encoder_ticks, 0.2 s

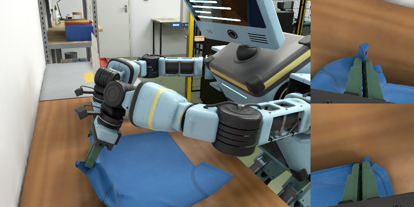R joints 122 26 -85 79 -107 83 -127, 667 -150 68, 31 0 -95, 0 -100 0, 3. L joints 129 26 -90 78 -108 77 -126, 698 151 117, 46 1 -89, 0 -100 -1, 4. Torso joints 314. Base. Camera 721 897 561, -26 -90 -35, -96 27 0
3434,2348,1084,2944,834,2997,600,3,3515,2348,1027,2938,822,2927,609,4,314,0,0,2048

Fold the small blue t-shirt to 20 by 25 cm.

3428,2377,1079,3015,806,2984,646,2,3522,2389,1018,3037,807,2931,672,0,318,0,0,2048
